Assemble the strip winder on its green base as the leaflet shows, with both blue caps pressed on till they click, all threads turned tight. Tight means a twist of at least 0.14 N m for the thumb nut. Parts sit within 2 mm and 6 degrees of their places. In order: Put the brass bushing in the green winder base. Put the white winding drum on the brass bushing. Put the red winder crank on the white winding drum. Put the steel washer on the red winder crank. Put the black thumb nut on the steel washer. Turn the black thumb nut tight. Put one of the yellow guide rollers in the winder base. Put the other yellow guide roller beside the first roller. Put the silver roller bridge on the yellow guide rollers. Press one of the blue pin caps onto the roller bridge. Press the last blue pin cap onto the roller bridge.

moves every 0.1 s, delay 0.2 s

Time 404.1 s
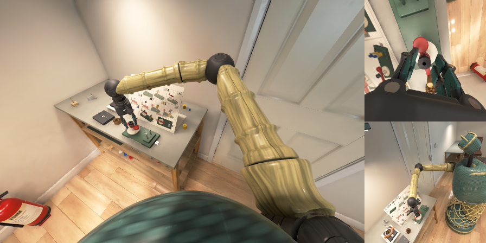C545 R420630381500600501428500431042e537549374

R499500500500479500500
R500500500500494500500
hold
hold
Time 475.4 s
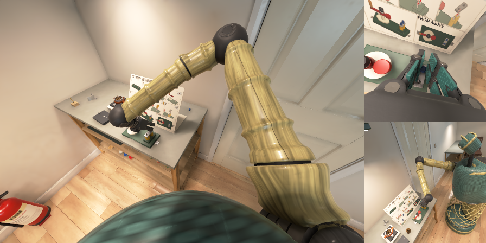C545 R452630373526581553589500455014e538526367

R499506500
hold
hold
R500504500
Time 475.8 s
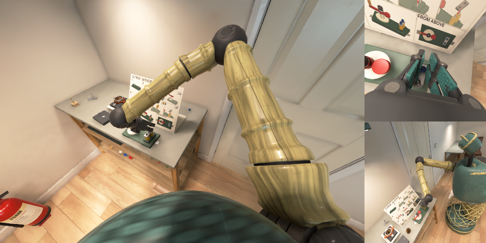C545 R451631373526581553589500455014e538526368

R500502500
R499500500
R499498500
R499497500
hold
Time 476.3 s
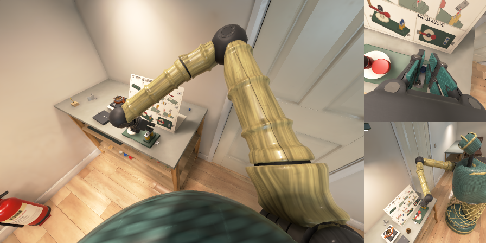C545 R452630373527581553589500455014e538526367

hold
R499497500500500500520
hold
hold
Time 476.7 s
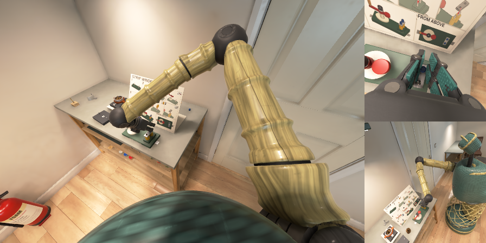C545 R452630373526581553589500455014e538526367

hold
hold
hold
hold
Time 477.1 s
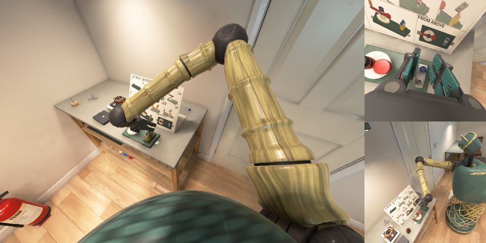C545 R451630373526581553589500455034e538526367

hold
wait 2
R504488500
R511478500500498500500e519489497
R527477502500494500500
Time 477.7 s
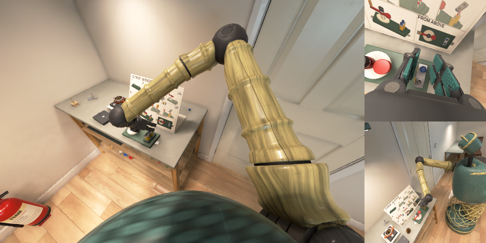C545 R452628372526581553589500455034e540524367

R543484504500490500500
R551490507500489500500
R552494508499489500500
R550497511499489500500
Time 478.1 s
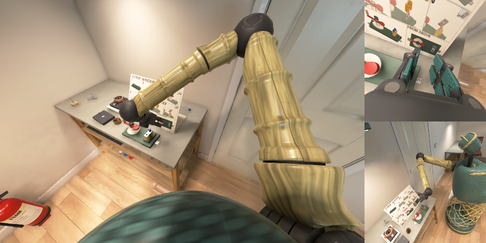C545 R468620375519581556594500467034e561518365

R550498514500490500500
R550499516500491500500e568506484
R549499518499491499500e568511482
R547501521499490499500e565511478
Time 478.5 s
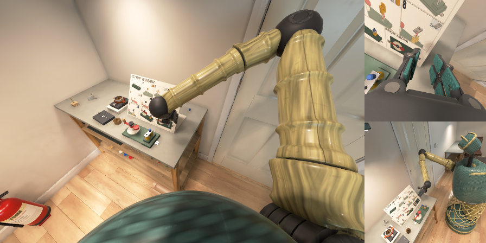C545 R490619381510581558598501482034e591518359

R545503525500490500500
R540505530500490500500
R533507537500490500500
R524509544500489500500
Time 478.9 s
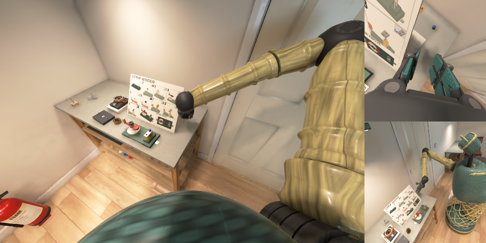C545 R510620392501581558600500498034e618524350

R515511548500489500500
R507512550500490500500
R500513550500491500500
R494514550500491500500
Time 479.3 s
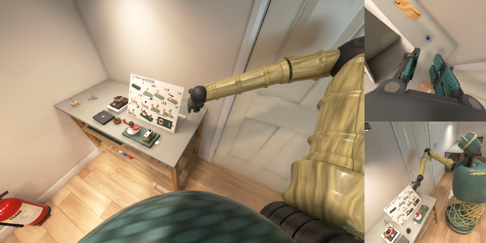C545 R517625413492581558599500514034e626530347

R491514550501491500500
R490516548501492501500e482513517
R490518544500493501500e483515517
R493519529500495500500
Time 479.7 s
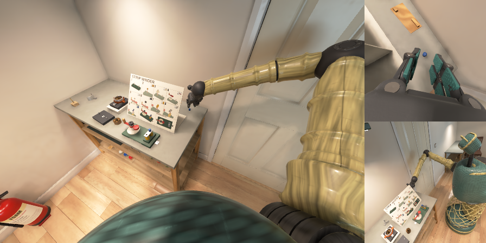C545 R515632434485581556596500527034e620534353

R495519514
R497512504501499501500
hold
hold
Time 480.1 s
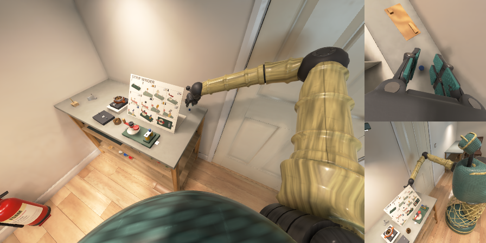C545 R513639443482581555595500531034e616539357

hold
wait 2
R499499499
R498499499
hold
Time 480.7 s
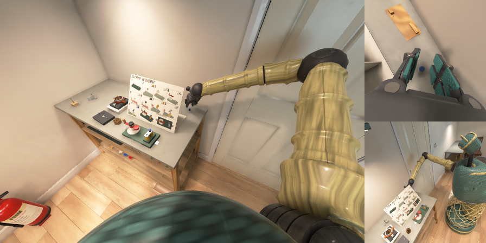C545 R513639443481581555595500531034e616539357

hold
hold
R501510500
R502520501
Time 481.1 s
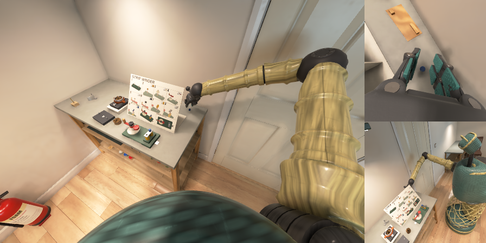C545 R512639443481581555595500531034e616539357

R501521501
R500515501
R500508499
hold
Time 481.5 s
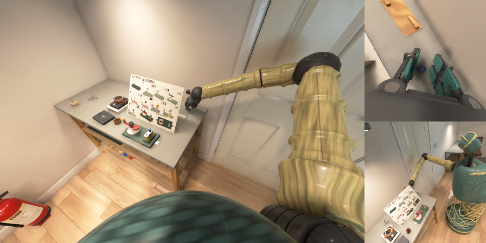C545 R513647443482581555595500531034e615543359

hold
hold
R499499500500500499472
hold
hold
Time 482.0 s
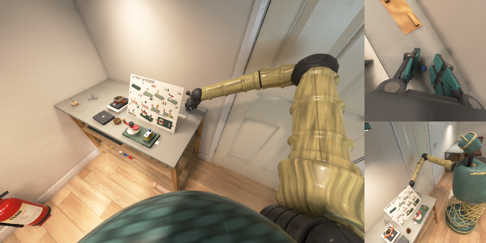C545 R513648443481581555595500531034e615544359

R500500500
hold
hold
hold
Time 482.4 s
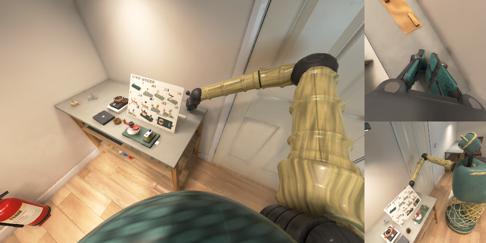C545 R513648443482581555595500531014e614543359

hold
R500487495
R502476487
R505473471
R507478456
R507482449
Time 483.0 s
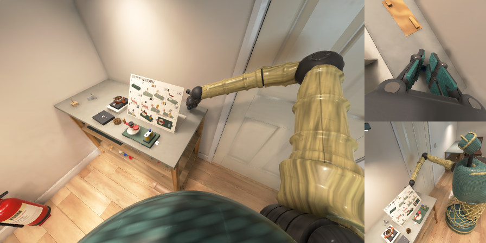C545 R514641439482581556595500531014e619539355

R506484447
R502484447499502500500e520496483
R497485447500504500500
R488486448500506500500
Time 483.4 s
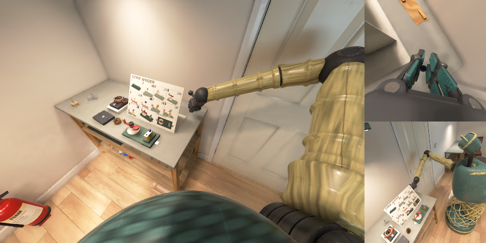C545 R517633417482581556595500531014e630536346

R480486451499508499500
R471487455499510499500
R463489460500512499500
R457491467500514500500
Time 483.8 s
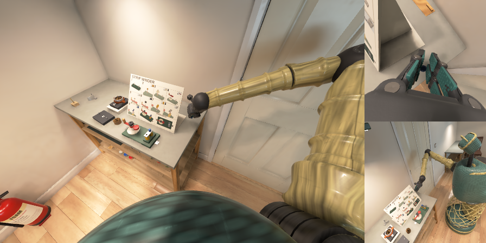C545 R511627395487581557598500521014e625530348

R452493473500515500500
R449494476500515499500
R448494479500515499500
R448494481500516500500
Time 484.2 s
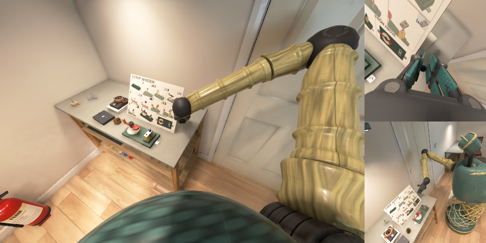C545 R495623383498581559600500503014e604524357

R448496481500516501500
R448497481500515500500
R448498483500515500500e430505507
R448503485501515500500
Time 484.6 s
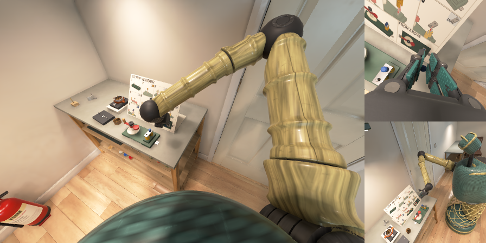C545 R470621372514581557597500477014e562520366

R452508487501513500500
R466514491500508500500
R484518495500504501500
R496513499
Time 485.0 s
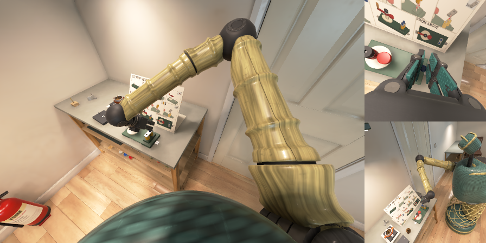C545 R449623366526581553590499457014e536524366

hold
hold
hold
hold
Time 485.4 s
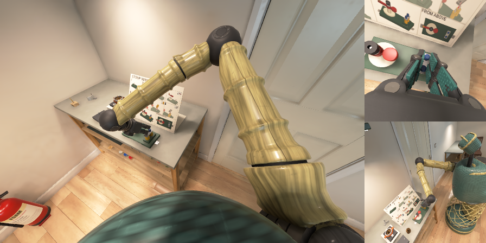C545 R447627365526581552589500455014e534527367

hold
R501500500
R501500501
hold
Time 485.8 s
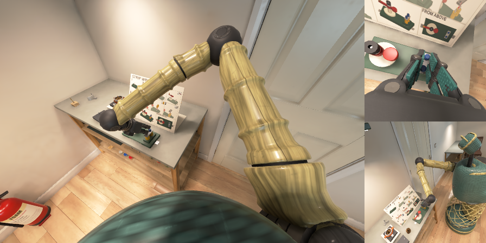C545 R447627365526581552589500455014e534527367

hold
hold
R501500499
R502500498
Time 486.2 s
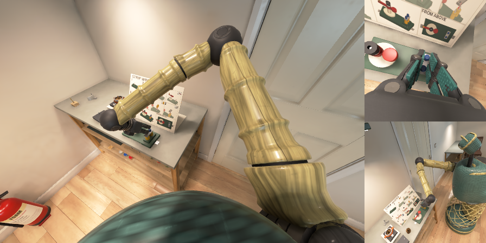C545 R447627366526581552589500455014e534527367

R502501498
R502502498
R501504499
R500505500
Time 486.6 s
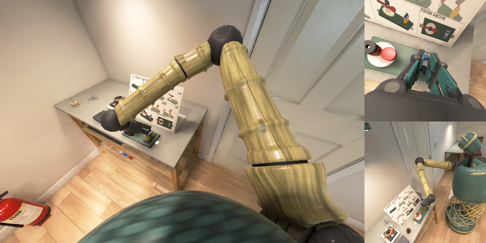C545 R448628365526581552589500455014e534526367

R500504500
hold
hold
hold
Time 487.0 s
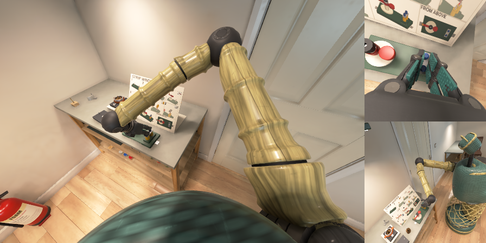C545 R448629365526581552589500455014e534527367

R500502500
R500505500
R500506500
R500506500
R500506500
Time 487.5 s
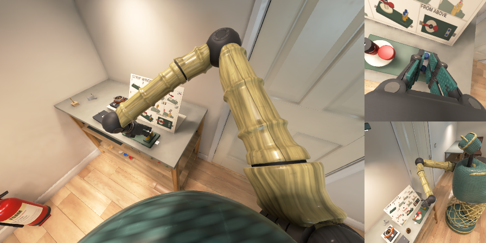C545 R448631365526581552589500455014e534528368

hold
hold
R500504500
R500502500
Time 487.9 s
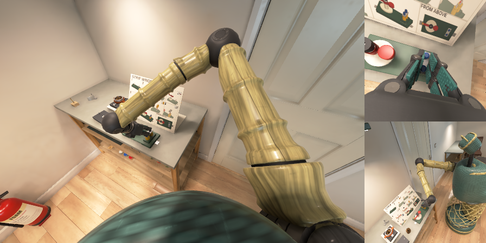C545 R448631365526581552589500455014e533528368

R500499500
R500497500
hold
hold
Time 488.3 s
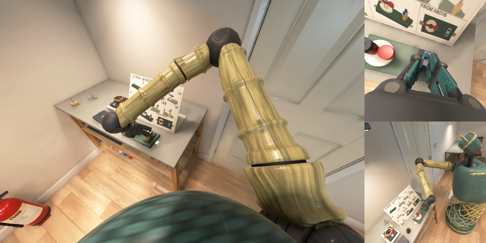C545 R448630365526581552589500455014e534528367

R500497500500500500529
hold
hold
hold
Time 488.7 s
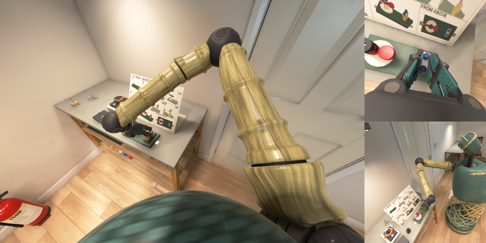C545 R448630365526581552589500455041e534528367

hold
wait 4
R499500499
hold
hold
